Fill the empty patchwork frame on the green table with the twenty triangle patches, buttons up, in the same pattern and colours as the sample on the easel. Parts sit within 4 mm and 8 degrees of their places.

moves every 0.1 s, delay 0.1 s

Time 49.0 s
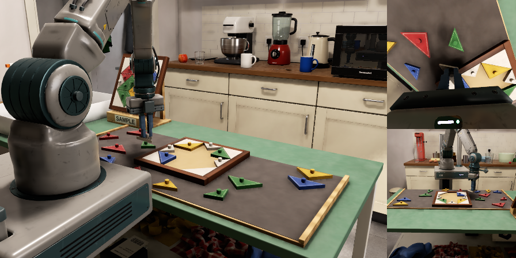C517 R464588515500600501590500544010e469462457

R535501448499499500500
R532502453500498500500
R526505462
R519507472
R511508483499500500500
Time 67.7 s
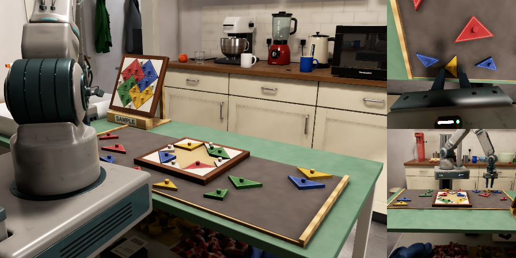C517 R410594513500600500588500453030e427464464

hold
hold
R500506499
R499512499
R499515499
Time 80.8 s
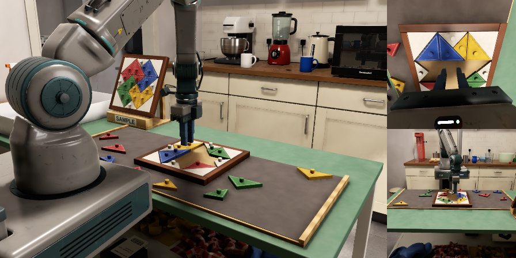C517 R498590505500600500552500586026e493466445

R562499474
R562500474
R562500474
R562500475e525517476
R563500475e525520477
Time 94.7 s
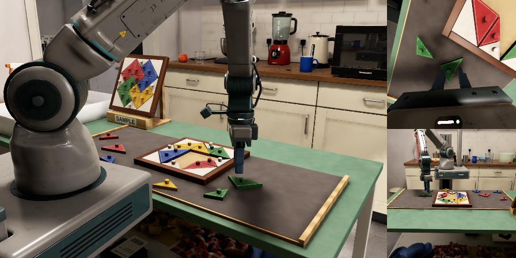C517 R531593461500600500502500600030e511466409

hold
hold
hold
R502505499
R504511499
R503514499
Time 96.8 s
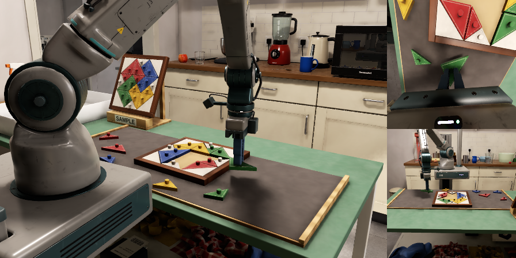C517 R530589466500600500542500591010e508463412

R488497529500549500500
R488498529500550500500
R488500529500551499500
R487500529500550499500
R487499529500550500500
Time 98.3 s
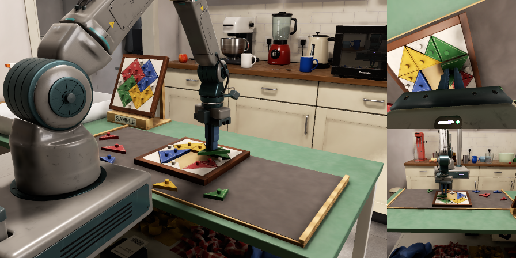C517 R514592499500600500565500424010e485465450

hold
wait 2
R498505498
R496510497
R497513498
R499512499
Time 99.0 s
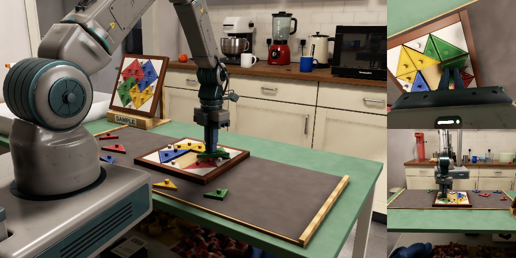C517 R513594498500600500565500424010e485466451

R502509499
R504505499
R503503499
R501502500500500500514
R501502500
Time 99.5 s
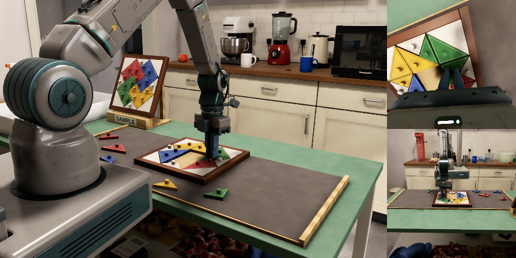C517 R514598498500600500565500424010e487468452

hold
hold
R500498500
R500492500
R499486500
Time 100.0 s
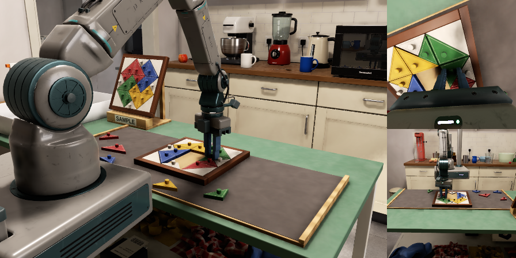C517 R514598498500600500565500424024e487469453

R492484501
R484486501
R471490502
R460492503500499500506
R449495505500498500500
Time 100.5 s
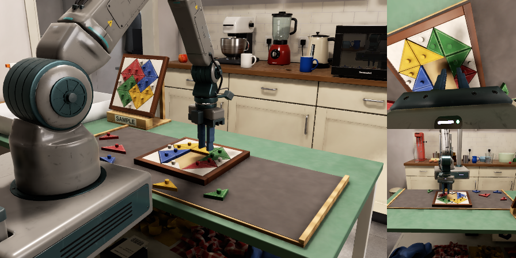C517 R507591498500600500565500424024e481463451

R442497505500498500500
R440499505
R440499504500498500500
R440500504
R440500505500498501500e470495506
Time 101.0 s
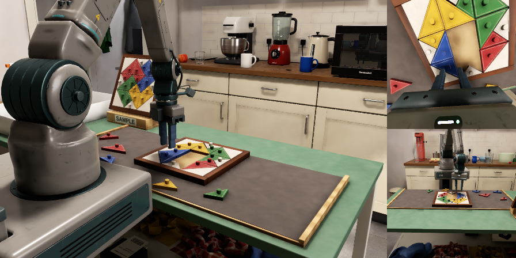C517 R477590499500600500568500426030e464457453

R440502505e470497507
R441503505500498500500e468500508
R445505504
R453507504500499500500
R465507503500499501500
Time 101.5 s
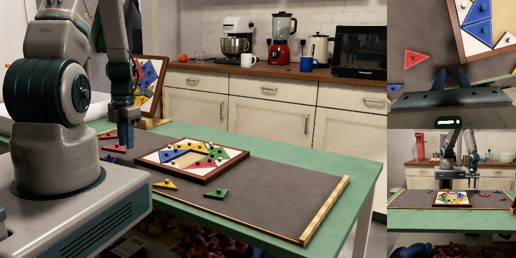C517 R446591500500600500570500428030e446456457

R476506502
R487503501
R495501500
R499501500
hold
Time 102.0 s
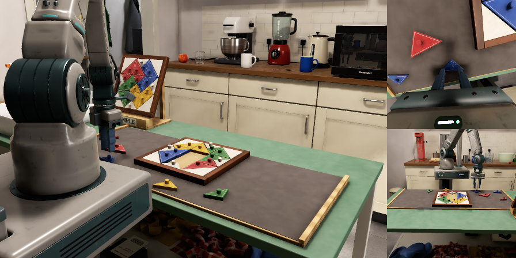C517 R434594501500600500570500429030e439457459

hold
hold
R501505500
R501512500
R501515500
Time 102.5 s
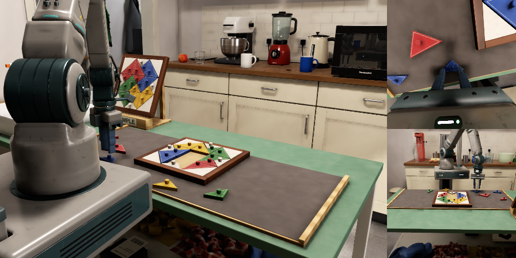C517 R434595501500600500570500429030e440458460

R501513500
R500508499
R500504500500500499470
hold
hold
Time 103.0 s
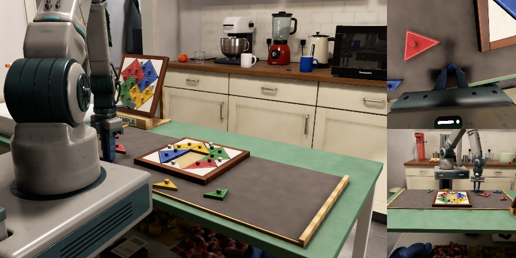C517 R434600501500600500570500429011e439462463

hold
R500499499
R500493499
R501486500
R507480499500505501500
R514477497500511501500
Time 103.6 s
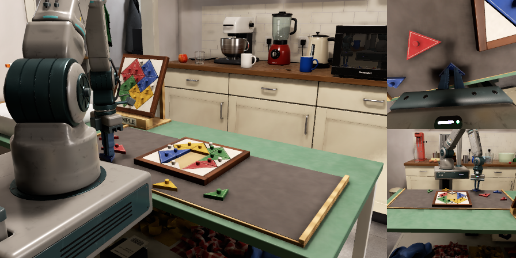C517 R434596501500600500570500429010e439460461

R526479494500520500500
R536484492500528500500
R545490490500535500500
R551495489500539500500
R552498489500541500500
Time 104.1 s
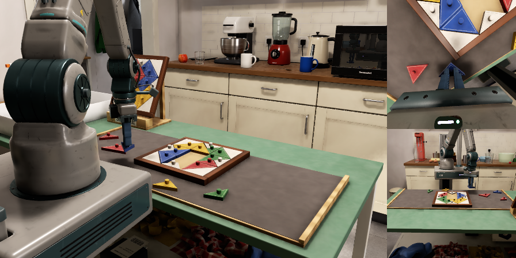C517 R453588497500600500528500404010e445453454

R552499490500541499500
R550501490500539499500
R545502490500536500500
R537504492500529500500
R527506494500521499500
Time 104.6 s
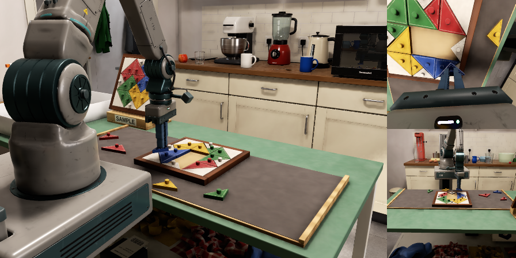C517 R479588493500600500459500409010e453454454

R517508497500513499500
R509508498500507500500
R504505499
R501503500
hold
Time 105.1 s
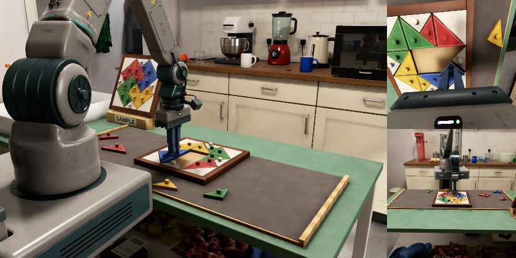C517 R486592492500600500443500418010e457457456

hold
hold
R499505500
R499510501500499500500
R500513501
R500511500
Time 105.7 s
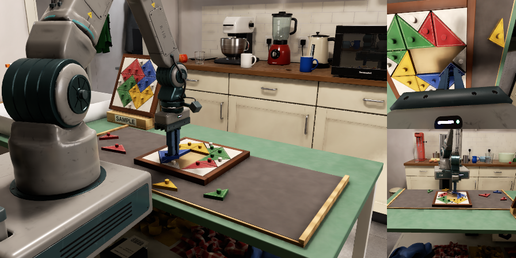C517 R485594492500600500444500417010e458459458

R498508499
R496505498
R497503499
R499502500500500500515
R500501500500500500514
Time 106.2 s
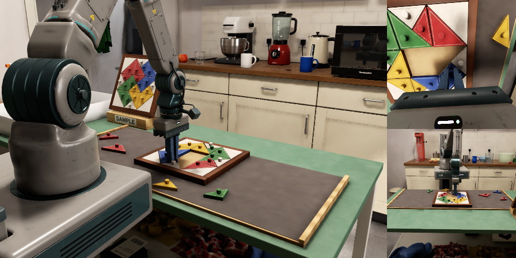C517 R484598492500600500444500417010e459461460

hold
hold
R500499500
R500493500
R499486500
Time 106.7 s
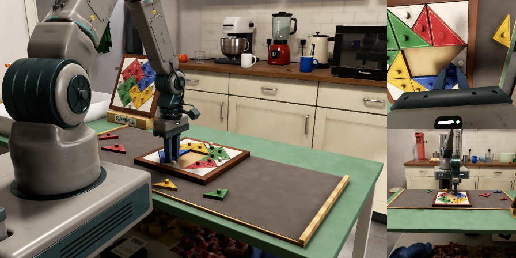C517 R484598492500600500444500417024e459461460

R493484504
R485487511500499500500
R474490520500498500500
R464492528500497500506
R454495535500497500500
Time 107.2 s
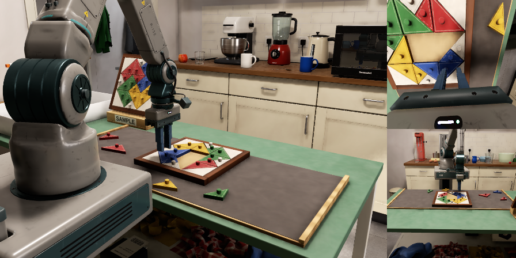C517 R476591498500600500446500416028e452458458

R448498539500497500500e468507511
R446500541500497500500
R448502540500497500500
R452505536500497500500
R458507531500497500500
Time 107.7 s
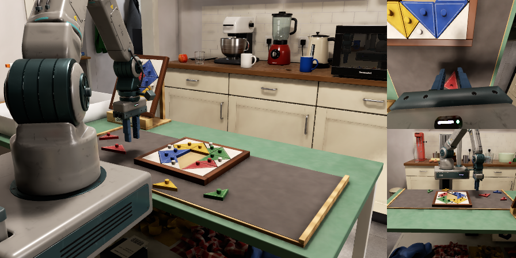C517 R447591517500600500451500413030e435462464

R469507524501498500500
R478506517501498500500
R488503509
R495501504
hold
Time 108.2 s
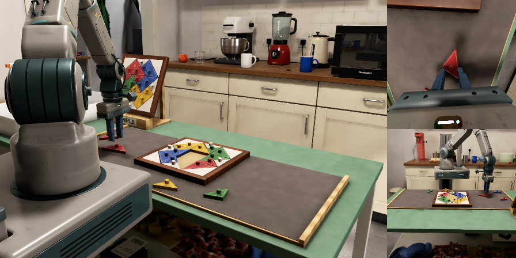C517 R434594526501600500454500411030e425469468

hold
hold
R501506500
R501512500
R501515500
R500513500
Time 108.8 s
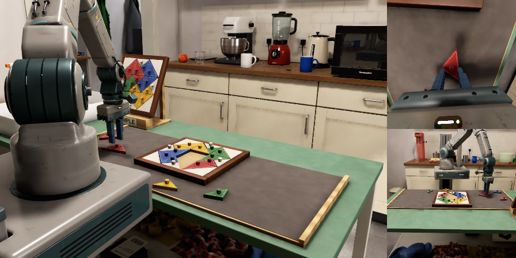C517 R434596526500600500454500411030e425471470

R500509500
R500504500500500501470
hold
R500501500500500500500
hold
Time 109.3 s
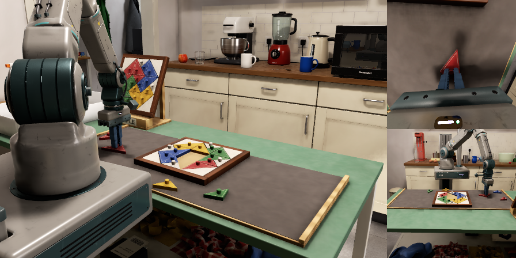C517 R434600527500600500453500411010e426473471

R500499500
R500494500
R501487499
R506480495500503500500
R514477491500507500500
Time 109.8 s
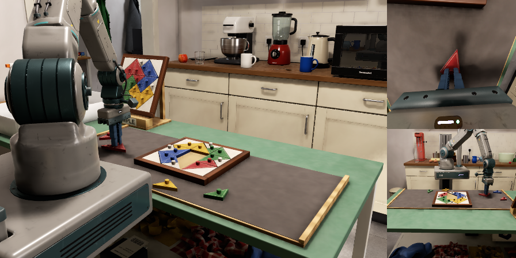C517 R435598526500600500454500411010e426472470

R525480484500512500500
R534485477500516500500
R542491471500520500500
R547495468500522500500
R550498466499524500500
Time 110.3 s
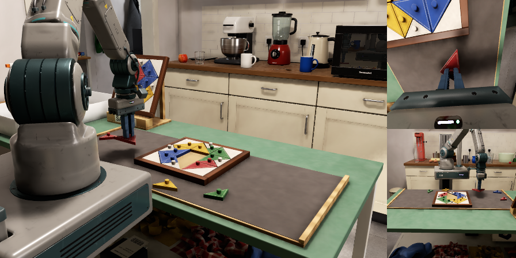C517 R449589517500600501434500425010e431462463

R550499466499524500500
R550499466500524500500
R549500466500523500500
R547501468500522500500
R542502472500520500500
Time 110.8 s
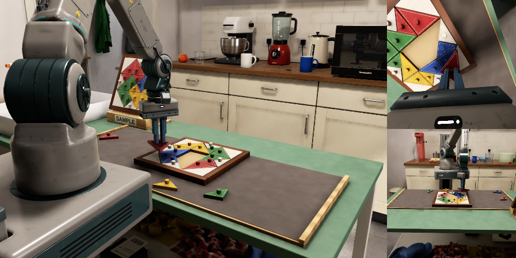C517 R477588500500600500408500461010e444458460

R534504477500517500500
R525507483500512500500
R516508489499507499500
R508507494499504499500
R503505498500502500500
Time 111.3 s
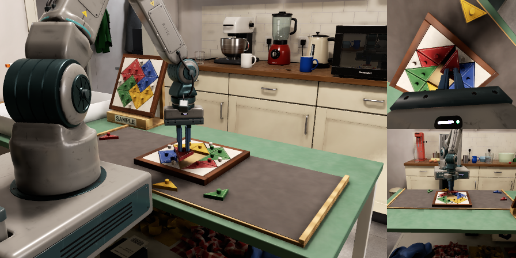C517 R493591490500600500401500487010e454460460

R501503499
hold
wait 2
R500500500
R500501500
R500504501
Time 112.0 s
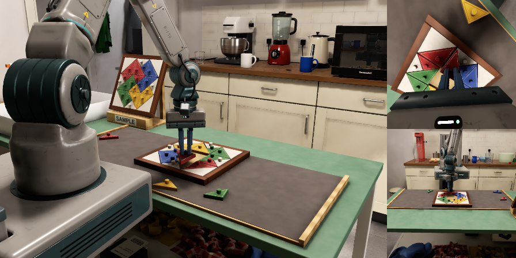C517 R494593489500600500401500489010e455460460

R500508501
R500510500500501500500
R500511500
R500508499
R499505498
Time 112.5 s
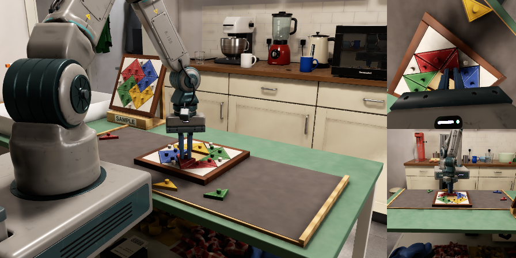C517 R494597490500600500401500490010e456463462

R499503498
R500503499500500500514
hold
R500501500
hold
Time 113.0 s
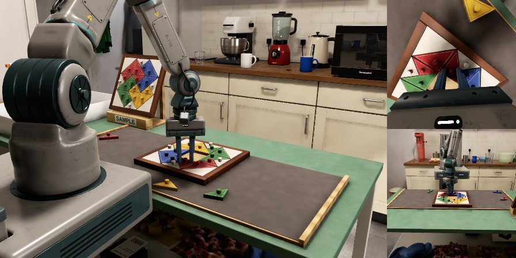C517 R494599489500600500401500490024e457464463

R500498500
R500493500e500494495
R499486498
R497484491
R493486482
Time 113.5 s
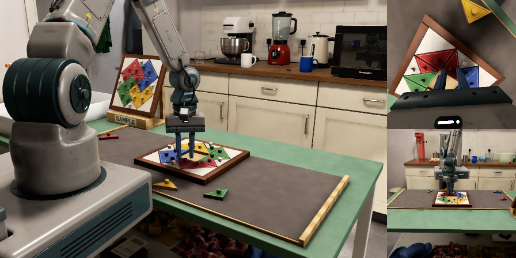C517 R494595488500600500401500490024e457462461

R487491468
R483495455500500500506
R480501448
R481505450
R484506460
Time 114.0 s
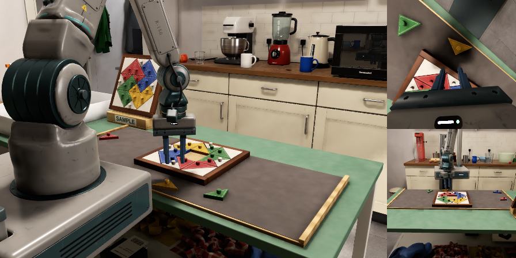C517 R486592467500600500401500490030e457452450

R489505472
R494504484
R498502493
R499501498
hold
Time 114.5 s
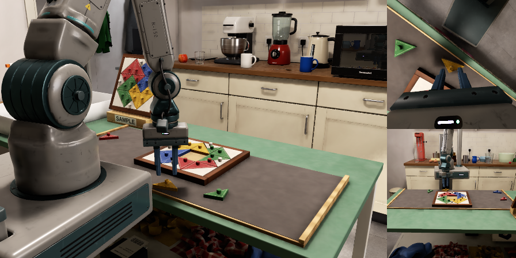C517 R483594456500600500401500490030e463450444

hold
hold
R500506500
R500512501
R501514501
R500512500
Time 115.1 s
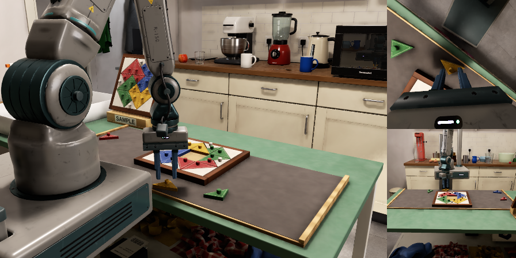C517 R483597457500600500401500490030e466452446

R500508500
R500505500500500500470
hold
hold
hold
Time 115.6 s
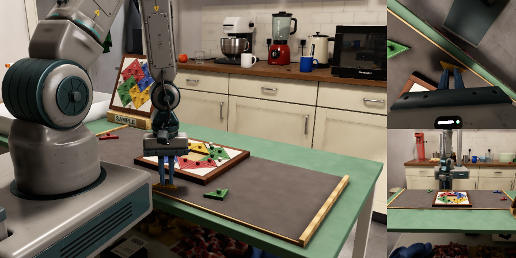C517 R483601457500600500401500489010e471455447

R500499500
R500493500
R500486501500499500500
R501480504500493500500
R504477508500486500500
R507480515500476500500
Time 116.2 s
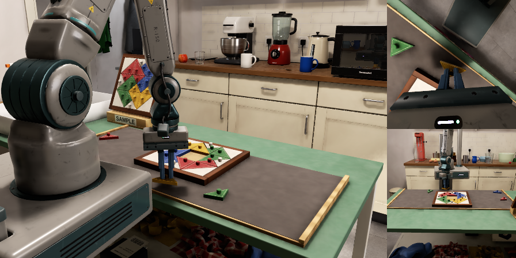C517 R483595457500600500401500485010e465451445

R509485521500466500500
R512491526500457500500
R513495529500451500500
R514498531500449500500
R514499532500449500500
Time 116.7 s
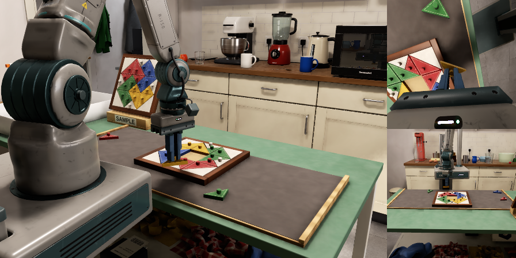C517 R488588469500600500432500427010e461449444

R514500531500449500500
R514500531500449500500
R514500531500449500500e521510502
R514500531501449500500
R514500531501449500500
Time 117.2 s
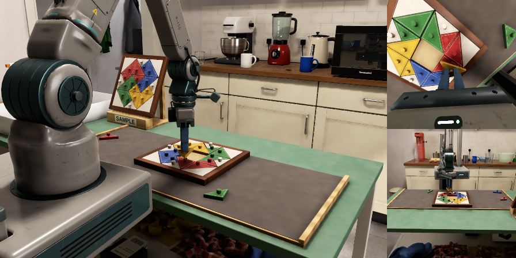C517 R494588486500600499520499402010e469454447

R513500531500450500500
R512501529500452500500
R512502526500456500500
R510504521500465500500
R506507516500474500500
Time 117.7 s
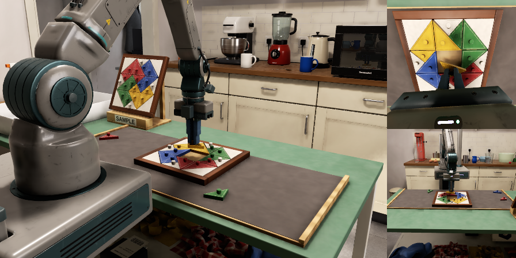C517 R501588502500600500589500455010e481462450

R504508510501483500500
R502508505501491500500
R501505502
R500503501500499500500
hold
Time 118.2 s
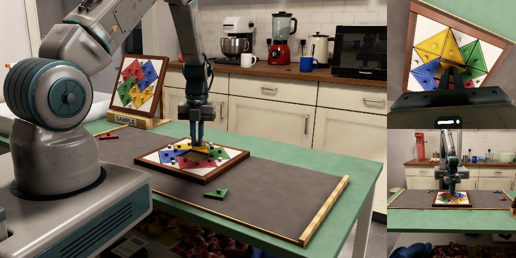C517 R503592507500600500598500482010e485467452

hold
hold
R500505500
R500510500
R500512500
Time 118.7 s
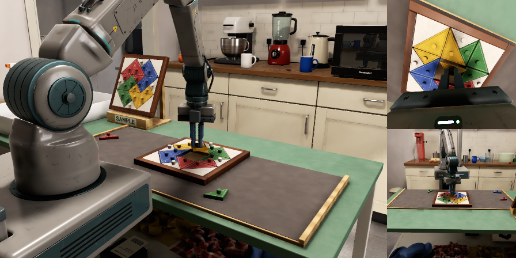C517 R503594507500600500598500482010e485467452

R500511500500499499500
R501509501
R501506502500500500500
R501503501
R500501500500500500514
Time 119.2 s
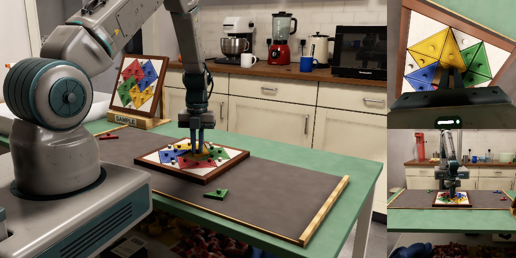C517 R503598508500600500599500483010e486471455

R500501500
hold
hold
R500499500
R500493500
R499486501
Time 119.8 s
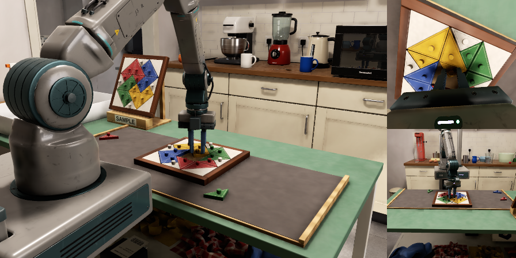C517 R503598508500600500599500483024e486471455

R492484502500501500500
R481486504500503500500
R467489507500506500500
R454492510500507500506
R443495512500509500500
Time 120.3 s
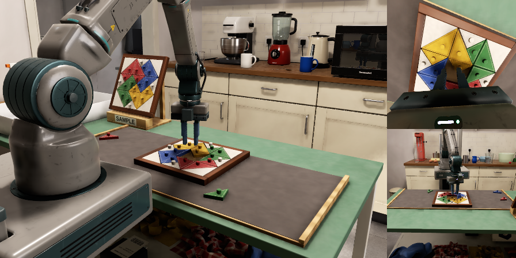C517 R495592509500600500598500479024e480465454

R435497514500510500500
R433499514500510500500
R432500515500511500500
R433500514500511500500
R432500515500510501500
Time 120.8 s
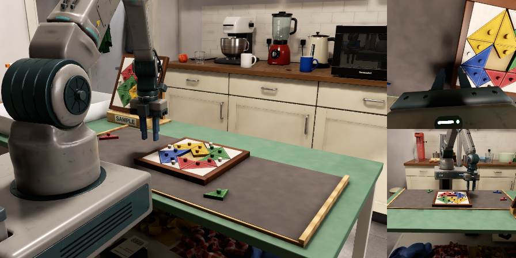C517 R461590515501600500592499461030e459462461

R432500515500510501500e463504511
R432500515500511500500e462506510
R432501515500511500500e459508510
R433503514500510500500
R440506513500509500500
